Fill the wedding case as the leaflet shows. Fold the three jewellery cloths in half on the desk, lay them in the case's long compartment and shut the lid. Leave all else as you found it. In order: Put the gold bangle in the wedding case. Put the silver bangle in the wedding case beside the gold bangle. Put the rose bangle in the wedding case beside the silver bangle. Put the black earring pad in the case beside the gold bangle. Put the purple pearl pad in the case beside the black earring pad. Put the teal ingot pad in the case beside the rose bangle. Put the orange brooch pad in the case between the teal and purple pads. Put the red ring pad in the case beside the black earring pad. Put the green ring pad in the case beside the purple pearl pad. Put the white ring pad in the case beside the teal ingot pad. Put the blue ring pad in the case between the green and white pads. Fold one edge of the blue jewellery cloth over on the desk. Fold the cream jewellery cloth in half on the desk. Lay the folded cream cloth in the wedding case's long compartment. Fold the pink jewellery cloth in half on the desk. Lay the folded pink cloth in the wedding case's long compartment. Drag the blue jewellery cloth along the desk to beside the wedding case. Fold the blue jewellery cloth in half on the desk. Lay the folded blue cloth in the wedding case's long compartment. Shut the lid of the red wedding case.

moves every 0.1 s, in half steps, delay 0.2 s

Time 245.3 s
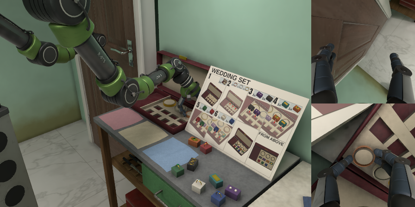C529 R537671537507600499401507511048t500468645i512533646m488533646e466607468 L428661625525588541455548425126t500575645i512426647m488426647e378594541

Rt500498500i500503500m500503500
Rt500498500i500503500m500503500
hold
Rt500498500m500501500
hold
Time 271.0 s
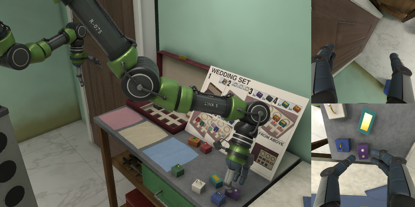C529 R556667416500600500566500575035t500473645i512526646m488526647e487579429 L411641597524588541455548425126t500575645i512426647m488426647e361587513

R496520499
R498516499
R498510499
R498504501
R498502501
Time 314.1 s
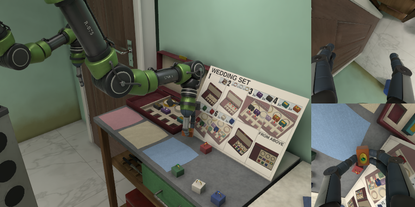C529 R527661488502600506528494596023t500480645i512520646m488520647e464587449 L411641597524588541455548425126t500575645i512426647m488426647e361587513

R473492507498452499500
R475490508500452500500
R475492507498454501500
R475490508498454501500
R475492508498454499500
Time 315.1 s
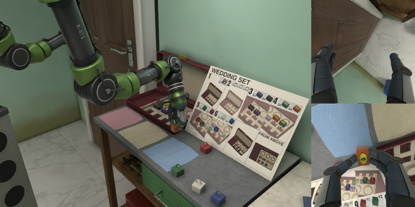C529 R517658493499600503457497590023t500480645i512520646m488520647e452590443 L411641597524588541455548425126t500575645i512426647m488426647e361587513

R489498528499454498500
R489498528499454498500
R489496528499454498500
R489496528501452498500
R487498528501452498500
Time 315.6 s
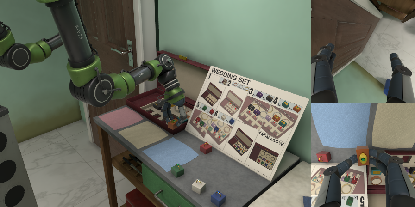C529 R514658499498600502428498569023t500480645i512520646m488520647e449591442 L411641597524588541455548425126t500575645i512426647m488426647e361587513

R487498528499454498500
R489498530499454498500
R489496530500454500500
R489498528500452500500
R489498528499454498500
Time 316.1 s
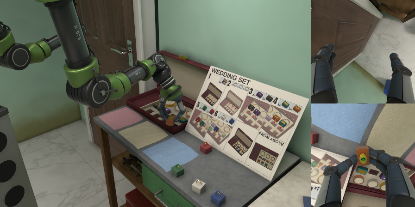C529 R512657506499600500408499539023t500480645i512520646m488520647e447591441 L411641597525588541455548425126t500575645i512426647m488426647e361587513

R489498528501454498500
R490498532501454498500
R495498536502452499500
R503500545500452500500
R512502553500452500500
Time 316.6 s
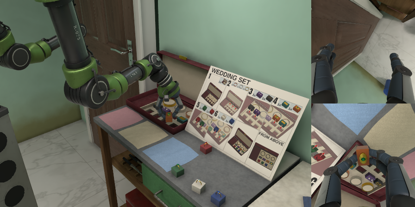C529 R509657513500600500400500504023t500480645i512520646m488520647e446591440 L411641597525588541455548425126t500575645i512426647m488426647e361587513

R518504560500454500500
R520504561502454499500
R520504561502454499500
R519504557502454499500
R517506551502458499500
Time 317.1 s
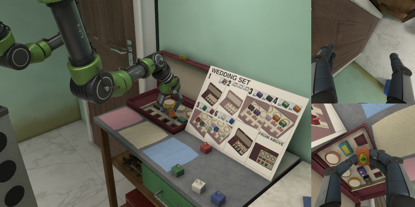C529 R512658524500600499405500467023t500480645i512520646m488520647e450590446 L411641597524588541455548425126t500575645i512426647m488426647e361587513

R516508545502464499500
R510520532502474499500
R505532519
R500538508
R499536502
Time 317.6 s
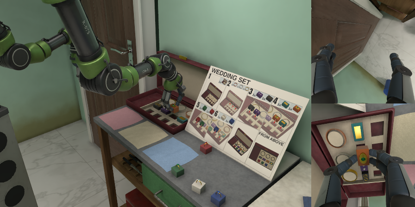C529 R516661536500600500419500441023t500480645i512520646m488520647e455587454 L411641597525588541455548425126t500575645i512426647m488426647e361587513

R498526499
R499516498
R499508498
R499502498
hold
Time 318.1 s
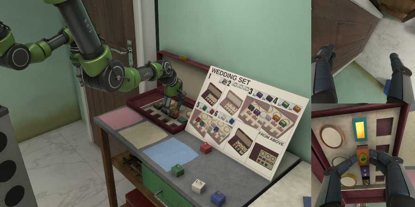C529 R516667537500600500421500439023t500480645i512520646m488520647e457586456 L411641597525588541455548425126t500575645i512426647m488426647e361587513

hold
R498498499500498500500
hold
R498498501500498500500
R498500501
Rt500509498i500490497
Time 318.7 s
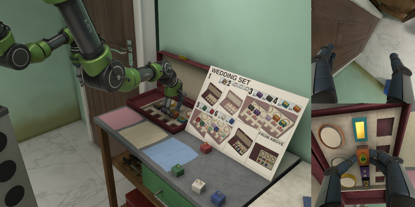C529 R516668537500600500421500438023t500480645i512520646m488520647e457586457 L411641597525588541455548425126t500575645i512426647m488426647e361587513

R498504499
R499504498
R499506498
R499506498
R499506498
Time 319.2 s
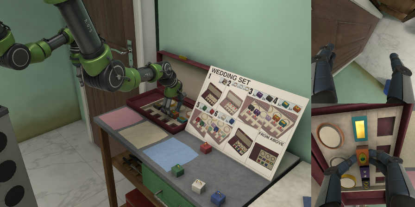C529 R516669537500600500421500438023t500479646i512519646m488519647e457586457 L411641597525588541455548425126t500575645i512426647m488426647e361587513

R499506498
R498506499
R498504499
hold
hold
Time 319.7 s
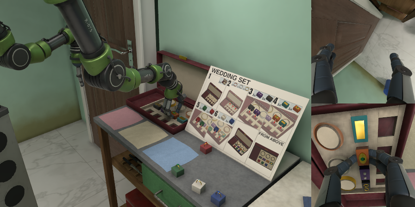C529 R516671537500600500421500438023t500479646i512519646m488519647e458586457 L411641597525588541455548425126t500575645i512426647m488426647e361587513

hold
R499498498t500505499i500496499m500495499
Rt500501500i500499500m500499500
Rt500499500i500502500m500502500
Rt500497500i500503500m500503500
Rt500496500i500504500m500504500
Rm500504500
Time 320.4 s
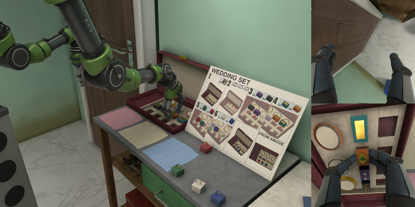C529 R516671537500600500421500438026t500477646i512520647m488520647e458586458 L411641597525588541455548425126t500575645i512426647m488426647e361587513

hold
hold
Rt500500499i500501500
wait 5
R499494498t500497500i500503500m500503500
R499488498
R499476498
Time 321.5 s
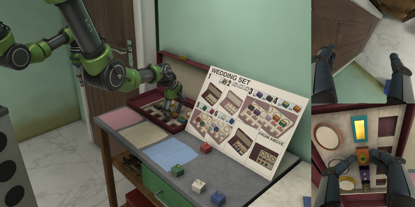C529 R516671537500600500421500438034t500474645i512525647m488525647e458586458 L411641597525588541455548425126t500575645i512426647m488426647e361587513

R498466499
R497454497
R496448493
R495450481500510500500
R491462467500522500500
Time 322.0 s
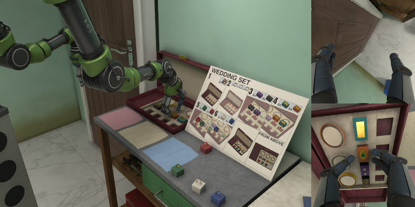C529 R516666537500600500421500438040t500471645i512528647m488528647e456587456 L411641597525588541455548425126t500575645i512426647m488426647e361587513

R484478448500534500500
R480488439500540500500
R478494429498544501500
R479496427498546501500
R479498427500546500500
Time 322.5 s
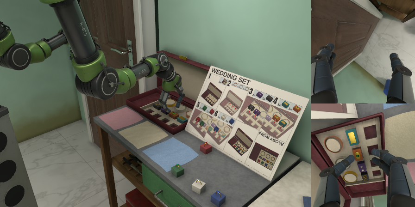C529 R514658529500600501412500453040t500471645i512528647m488528647e452589448 L411641597525588541455548425126t500575645i512426647m488426647e361587513

R479498429500546500500
R485498436500546500500
R495498441498546501500
R506498451498546501500
R514500459498546501500
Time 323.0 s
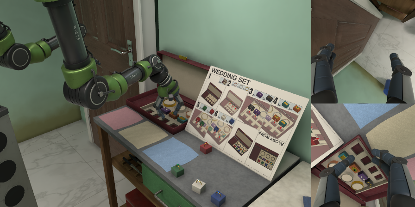C529 R509658514500600501401500486040t500471645i512528647m488528647e445591439 L411641597525588541455548425126t500575645i512426647m488426647e361587513

R520500464501546502500
R522500467501546502500
R524500467501546502500
R524500467500546500500
R522500465500546500500
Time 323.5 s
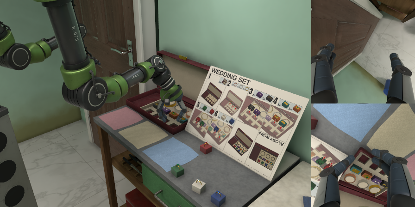C529 R512658505499600501402499522040t500471645i512528647m488528647e445592438 L411641597525588541455548425126t500575645i512426647m488426647e361587513

R522500465500546500500
R522500465500546500500
R522500465501546502500
R522500465501546502500
R522500467501546502500
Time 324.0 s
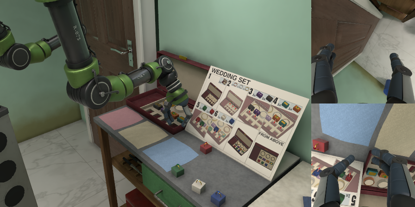C529 R518658498499600502416498554040t500471645i512528647m488528647e448591440 L411641597525588541455548425126t500575645i512426647m488426647e361587513

R522500465498544501500
R522500467500544500500
R522500465500546500500
R522500465501546502500
R522500465501546502500
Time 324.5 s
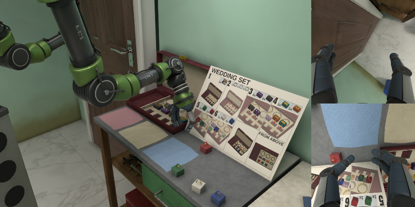C529 R523659490499600503440497580040t500471645i512528647m488528647e452590442 L411641597525588541455548425126t500575645i512426647m488426647e361587513

R522500467501546502500
R525500469500546500500
R526502473500546500500
R529502478502546499500
R530506480502546501500
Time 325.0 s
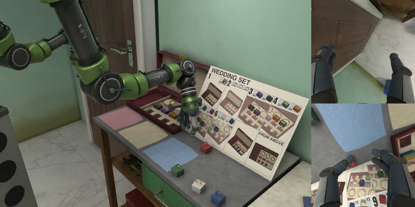C529 R528659483499600504472496596040t500471645i512528647m488528647e457589444 L411641597525588541455548425126t500575645i512426647m488426647e361587513

R530504482504546501500
R530506480504546499500
R530504480504546499500
R530506480502544499500
R530504482504544499500
